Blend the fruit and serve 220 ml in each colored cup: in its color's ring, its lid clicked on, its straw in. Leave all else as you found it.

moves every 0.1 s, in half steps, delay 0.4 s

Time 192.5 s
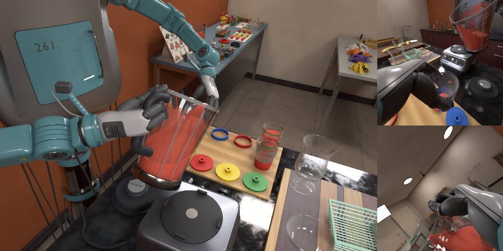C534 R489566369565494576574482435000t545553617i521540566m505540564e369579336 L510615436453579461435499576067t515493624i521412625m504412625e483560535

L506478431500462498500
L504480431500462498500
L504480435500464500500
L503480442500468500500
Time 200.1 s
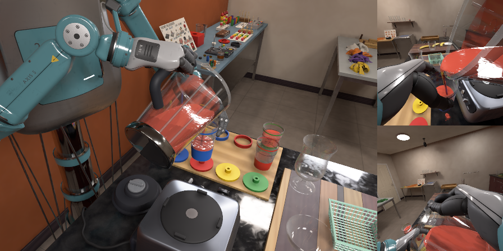C534 R500554384555558560581480445000t545553617i521540566m505540565e398575345 L513604400487579440402500522067t515493625i521412625m504412625e473592500

hold
R498494500
hold
Lt502481499
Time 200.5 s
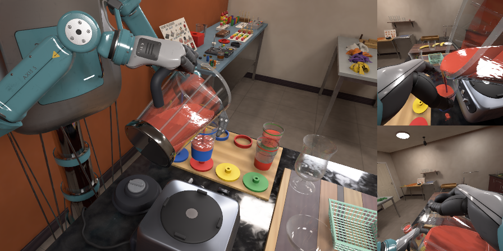C534 R501554385554559560582480446000t545553617i521540566m505540565e399573344 L513604400487579440402500522067t515493625i521412625m504412625e473592500

R498494500492500505500
R498494502
R498492502492498505500
R500492502
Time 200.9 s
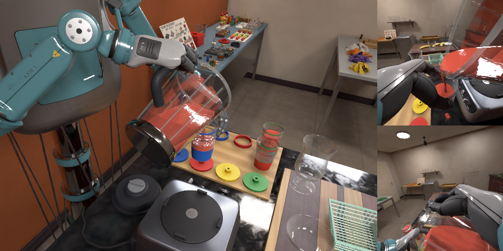C534 R501554385554559560582480446000t545553617i521540566m505540565e399572344 L513604400487579440402500522067t514493624i521412625m504412625e473592500

R500492502492500505500
Lt503481499m500506500
hold
hold
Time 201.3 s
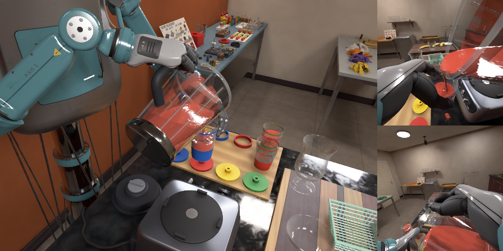C534 R501554385553560559582480446000t545553617i521540567m505540565e400572344 L513604400487579440402500522067t514493624i521412625m504412625e473592500

hold
hold
hold
hold
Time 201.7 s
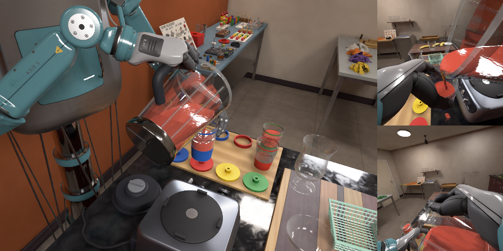C534 R501554386553561559582480447000t545553617i521540567m505540565e401571344 L513604400487579440402500522067t515493625i521412625m504412626e473592500

R496496498
R494498497496500500500
R489502489502500498500e479512494
R484506483507500493500e465520493
